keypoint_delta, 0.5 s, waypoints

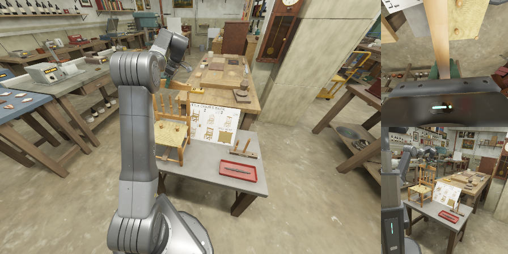R -135 320 724, -38 92 9, -24 0 -97, 22. Base. Head -43 42. Camera 816, 0 67 74, 100 0 0

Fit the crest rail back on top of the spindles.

R502536498494500480504501522 B500500500
